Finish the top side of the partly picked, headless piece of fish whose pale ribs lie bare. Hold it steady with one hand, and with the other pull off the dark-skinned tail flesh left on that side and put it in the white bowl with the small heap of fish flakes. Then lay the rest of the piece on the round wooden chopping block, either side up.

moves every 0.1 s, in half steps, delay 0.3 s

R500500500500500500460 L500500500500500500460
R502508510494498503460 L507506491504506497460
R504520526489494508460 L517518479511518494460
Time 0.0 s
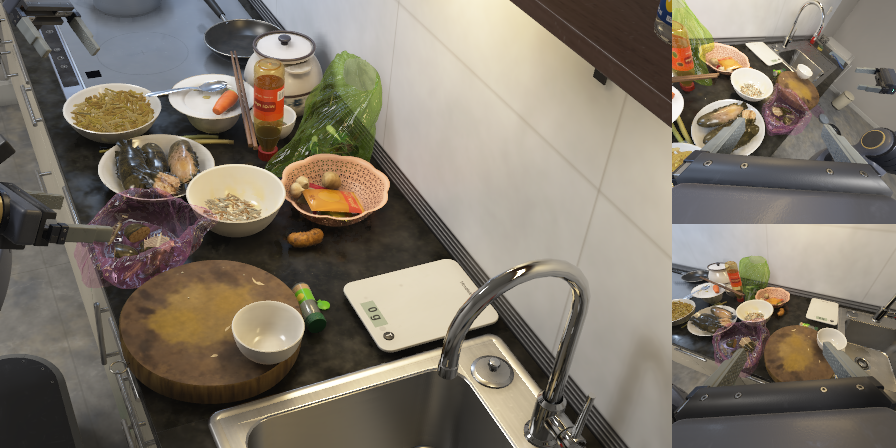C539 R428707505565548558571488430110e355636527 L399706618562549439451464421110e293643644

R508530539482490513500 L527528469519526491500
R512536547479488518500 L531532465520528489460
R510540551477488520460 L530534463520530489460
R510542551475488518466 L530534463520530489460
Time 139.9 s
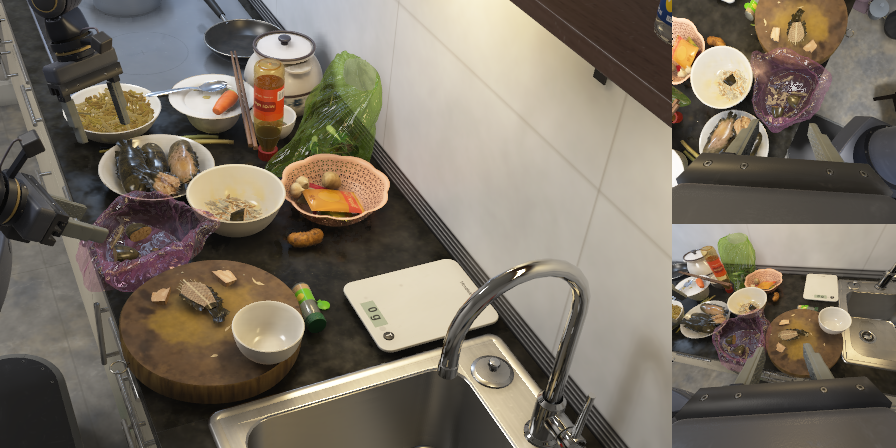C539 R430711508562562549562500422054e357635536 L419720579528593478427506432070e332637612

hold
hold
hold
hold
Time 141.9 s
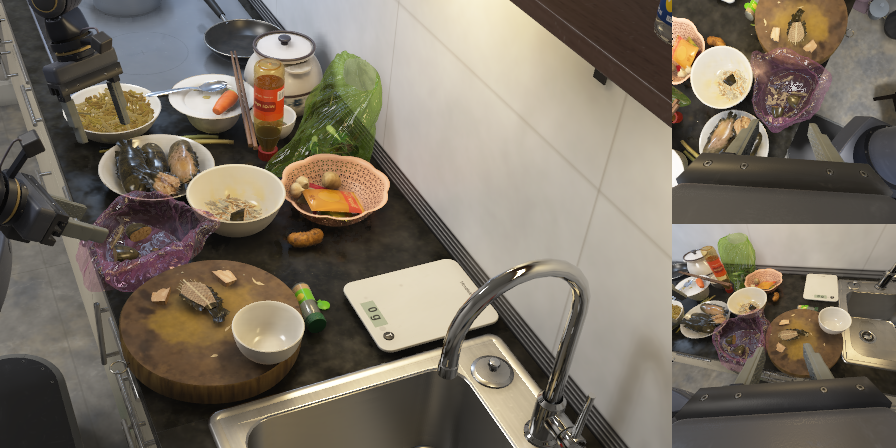C539 R430711508562562549562500422054e357635536 L419720579528593478427506432070e332637612

done
